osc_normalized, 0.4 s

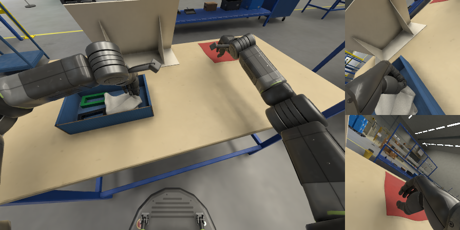R 874 -261 41, 50 -2 -87, 87 -4 50, 15, tips 15 32 124, 21 62 125, 4 62 126, -12 63 122, -27 65 109. L 563 145 35, 3 1 -100, -98 -17 -3, 0, tips 14 -44 124, 17 -52 126, 2 -48 125, -12 -47 121, -27 -49 110. Base. Head 0 39. Camera 216 0 372, 57 0 -82, 0 -100 0

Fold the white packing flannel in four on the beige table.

[-0.001, 0.000, 0.002, 0.000, 0.000, 0.000, 0.68, 0.000, 0.000, 0.000, 0.000, 0.000, 0.000, 0.000, 0.000, 0.000, 0.000, 0.000, 0.000, 0.000, 0.000, 0.000, -0.021, 0.020, 0.193, 0.011, -0.052, 0.000, 1.00, 0.000, 0.000, 0.000, 0.000, 0.000, 0.000, 0.000, 0.000, 0.000, 0.000, 0.000, 0.000, 0.000, 0.000, 0.000, 0.000, 0.000, 0.000, 0.000, 0.000]
